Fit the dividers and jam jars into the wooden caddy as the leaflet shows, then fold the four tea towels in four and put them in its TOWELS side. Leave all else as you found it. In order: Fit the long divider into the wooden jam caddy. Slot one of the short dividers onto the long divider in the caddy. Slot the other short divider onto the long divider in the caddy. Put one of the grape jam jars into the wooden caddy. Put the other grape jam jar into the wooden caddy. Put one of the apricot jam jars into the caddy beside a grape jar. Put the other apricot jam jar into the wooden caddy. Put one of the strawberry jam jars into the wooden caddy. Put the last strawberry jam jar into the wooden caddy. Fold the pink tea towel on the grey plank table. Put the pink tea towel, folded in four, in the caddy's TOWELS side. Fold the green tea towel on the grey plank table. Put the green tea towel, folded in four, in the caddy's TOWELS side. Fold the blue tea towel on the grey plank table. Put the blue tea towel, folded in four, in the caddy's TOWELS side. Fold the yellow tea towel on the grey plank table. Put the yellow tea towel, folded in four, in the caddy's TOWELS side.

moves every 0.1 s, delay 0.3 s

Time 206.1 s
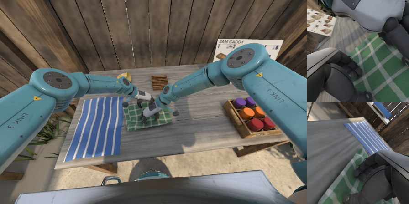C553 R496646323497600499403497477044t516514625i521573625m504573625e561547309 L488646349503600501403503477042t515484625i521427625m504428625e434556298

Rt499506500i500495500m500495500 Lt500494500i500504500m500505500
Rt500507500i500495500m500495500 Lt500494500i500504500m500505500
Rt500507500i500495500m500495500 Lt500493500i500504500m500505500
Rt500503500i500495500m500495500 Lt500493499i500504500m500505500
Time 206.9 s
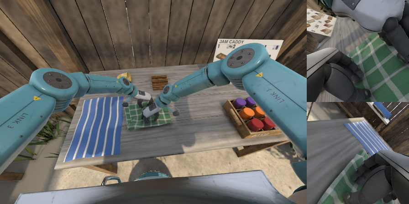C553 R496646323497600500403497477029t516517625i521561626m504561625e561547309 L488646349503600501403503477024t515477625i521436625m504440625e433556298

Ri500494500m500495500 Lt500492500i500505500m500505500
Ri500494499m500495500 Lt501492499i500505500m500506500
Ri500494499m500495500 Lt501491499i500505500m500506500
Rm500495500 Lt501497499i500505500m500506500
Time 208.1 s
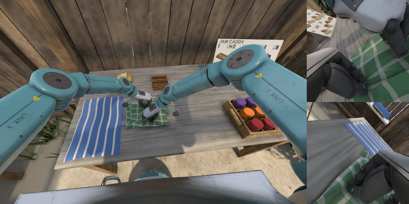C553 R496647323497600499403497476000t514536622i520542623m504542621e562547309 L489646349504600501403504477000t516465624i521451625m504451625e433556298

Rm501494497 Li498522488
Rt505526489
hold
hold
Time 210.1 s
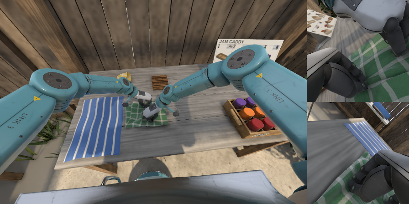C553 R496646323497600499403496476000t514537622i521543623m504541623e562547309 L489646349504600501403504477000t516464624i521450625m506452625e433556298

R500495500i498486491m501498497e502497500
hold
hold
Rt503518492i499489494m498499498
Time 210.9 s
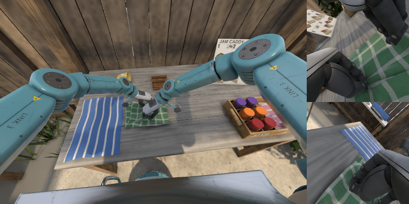C553 R495638323496600499403496476000t515538622i520545623m506544623e565542309 L489646349504600501403504477000t516464624i521450625m506452625e433556298

hold
Rt501509497i499494497m500497498
R500500500t503523491i498485492m501492495
Rt500500501i501503501m500502500
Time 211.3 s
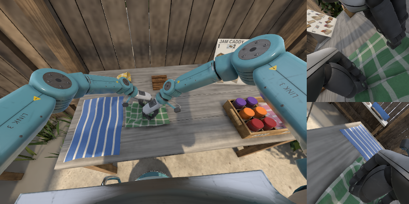C553 R495638323496600499403496476000t514534623i521548624m504549625e565542309 L489646349504600501403504477000t516464624i521450625m506452625e433556298

Rt500492502i501517502m500511501
R499500501500501500500t500485502i501519502m500517502
R498500501500502499500t500482502i500520501m500519501e500502500
R496500502500502499500t500482501i500521500m500518501
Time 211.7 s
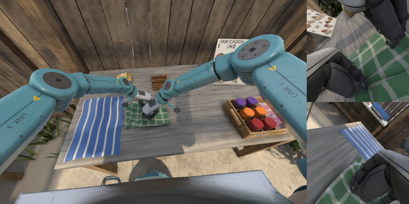C553 R495638323496600499403496476000t514539621i521547624m505546623e565542309 L489646349504600501403504477000t516464624i521450625m506452625e433556298

R495501502500503500500t500482501i499521500m500518501
R494500503500503500500t500482500i499521500m500519501
R495500502500504500500m500518500e498501500
R495500503500504500500t501493500i500506500e499502500
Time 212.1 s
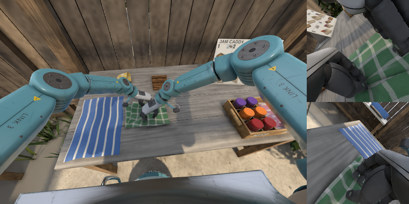C553 R495638324497600499402497478033t514521624i522570626m504567625e565543309 L489646349504600501403504477000t516464624i521450625m506452625e433556298

R495501503500503499500e498502500
R494501503500503499500e496501500
R494501502500503500500e497501500
R495501502501503500500e497502500
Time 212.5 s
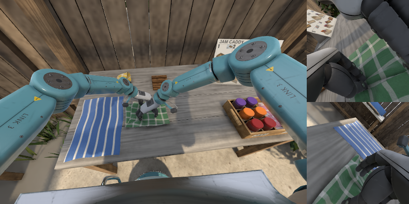C553 R492638325497600499401497484071t514504624i521590626m504589626e564543309 L489647349504600501403504477000t516464624i521450625m506452625e433557298

R496503502500503500500e498503500
R496504502500502500500e498505500
R498506501e499507500
R499507501500501500500e500508499
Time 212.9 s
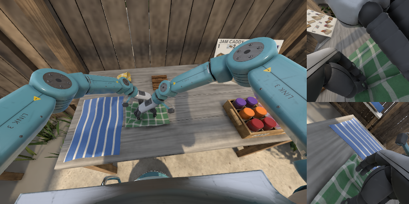C553 R490639325498600500401498488072t515503625i521590626m504591625e563544309 L489646349504600501403504477000t516464624i521450625m506452625e433556298

R499508501e500509499
R499509500e500510499
R500509500e501510499
R500508500e501509498
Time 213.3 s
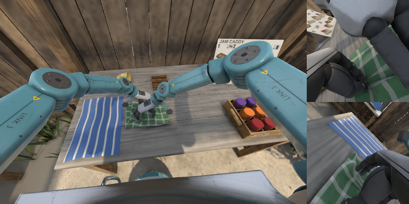C553 R489641326498600500401498490072t515503625i521590626m504591625e562546309 L489646349504600501403504477000t516464624i521450625m506452625e433556298

R500506500e502507498
R500504501
R500505501
R500506501
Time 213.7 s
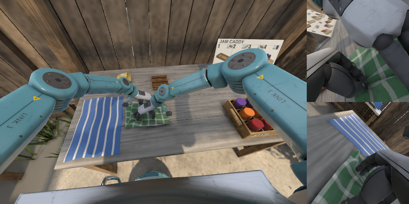C553 R489644326498600499400498490072t515503625i521590626m504591625e562550308 L489646349504600501403504477000t516464624i521450625m506452625e433556298

R500505500
hold
Rt500501500
R500503500500500500500
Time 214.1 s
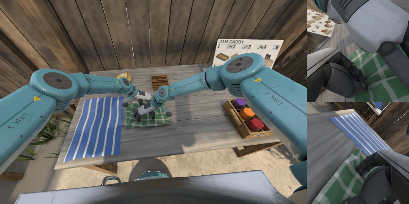C553 R489646326498600499400498490073t515503624i521590626m504591625e562553308 L489646349504600501403504477000t516464624i521450625m506452625e433557298

hold
Rt500503500i500499500m500497500
R501503500t500506500i500496500m500495500
hold
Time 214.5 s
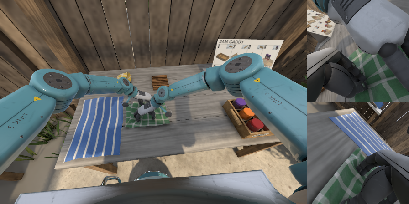C553 R489646326499600500400499490073t515503624i521590626m504590625e562552308 L489646349504600501403504477000t516464624i521450625m506452625e433557298

Rt500506500m500495500
Rt500506500i500496500m500495500
Rt500506500m500495500
Rt500506500i500496500m500495500
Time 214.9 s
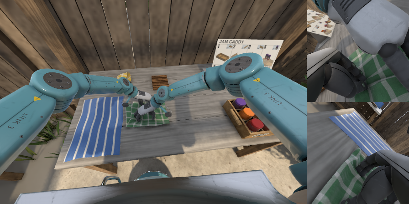C553 R489646326499600500400499490068t515504624i521587626m504587625e562552308 L489646349504600501403504477000t516464624i521450625m506452625e433557298

Rt500506500i500496500m500495500
Rt500506501i500496500m500495500
Rt500506501i500495500m500495500
Rt500506500i500495500m500495500
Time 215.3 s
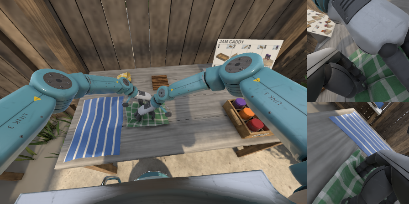C553 R489646326499600500400499490061t515507624i521583626m504583625e562552308 L489646349504600501403504477000t516464624i521450625m506452625e433557298

Rt500505500i500495500m500495500
Ri500494500m500495500
Rt500505500i500494500m500495500
Ri500494500m500495500
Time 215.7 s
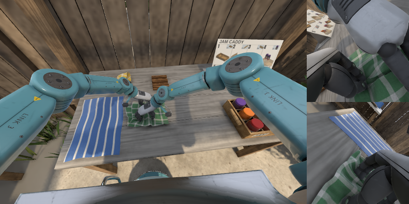C553 R489646326499600500400499490053t515509624i521578626m504577625e562552308 L489646349504600501403504477000t516464624i521450625m506452625e433557298

Rt500506500i500494500m500495500
Ri500494500m500495500
Rt500506500i500493500m500495500
Rt501506500i500493500m500495500
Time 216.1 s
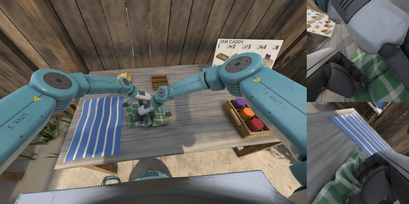C553 R489646326499600500400499490046t515511624i521572626m504571625e561552308 L489646349504600501403504477000t516464624i521450625m506452625e433557298

Rt501507500i500493500m500495500
Rt501507500i500492499m500495500
Rt500507500i500492499m500495500
Rt500507500i500492499m500495500
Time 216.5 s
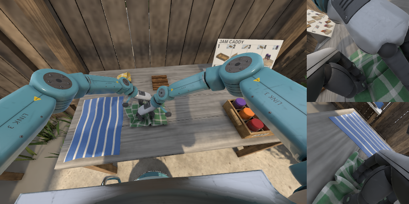C553 R489646326498600500400498490036t515514624i521565626m504565625e562552308 L489646349504600501403504477000t516464624i521450625m506452625e433557298

Rt500507500i500494500m500495500
Rt500508500i500495500m500495500
Rt500503500i500494500m500495500
Ri500494499m500494499
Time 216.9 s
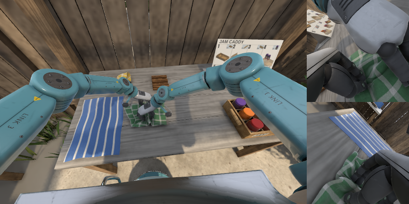C553 R489646326499600500400499490026t515517625i521557625m504560626e562552308 L489646349504600501403504477000t516464624i521450625m506452625e433557298

Ri500493498m500494499
Rm500495500
Rm500496500
Rm500496500
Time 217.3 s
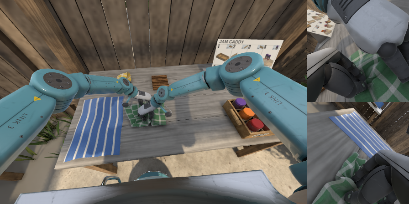C553 R489646326499600500400499490018t515519625i521550625m504553625e562552308 L489646349504600501403504477000t516464624i521450625m506452625e433557298

Rt501510499i499500500m500500499
Rt501514498i499498499m500499499
Rt501515498i499497499m500499499
Rt501512498i500496499
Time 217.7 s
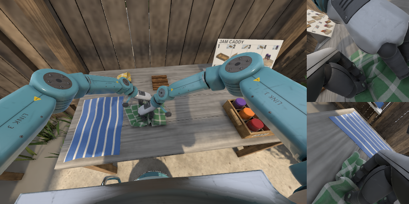C553 R489646326499600500400499490014t515519625i521547624m504548625e561552308 L489646349504600501403504477000t516464624i521450625m506452625e433557298

Ri500496499m500498500
Rt501508498m500498499
Rt501509498i499495498m500497499
hold
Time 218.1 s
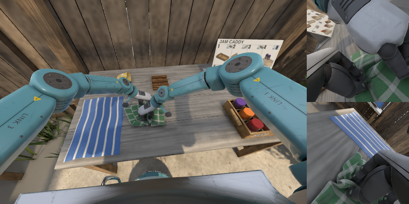C553 R489646326499600500400499490005t515528624i521546624m504548624e562552308 L489646349504600501403504477000t516464624i521450625m506452625e433557298

hold
hold
hold
hold
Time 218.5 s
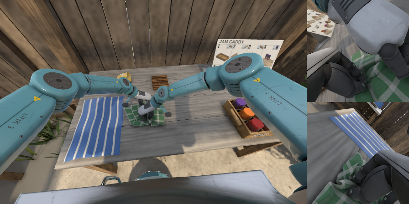C553 R489646326498600500400498490003t515528624i521546624m504547624e562552308 L489646349504600501403504477000t516464624i521450625m506452625e433557298

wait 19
Rt502517496i499491496m500495498
Rt503528491i498484492m501492496
Rt504533487i497480489m501490495
Rt504534486m501489494
hold
hold
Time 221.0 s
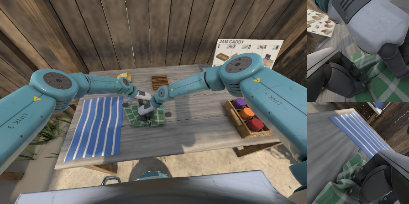C553 R489646326498600500400498490001t515530624i520546624m504546624e562552308 L489646349504600501403504477000t516464624i521450625m506452625e433557298

R501498500t504534486 L499498499
R501492500 L499492499
R501483500e507489502 L499483500e490487502
R500475499t504535485e510485502 L500475500e487483502
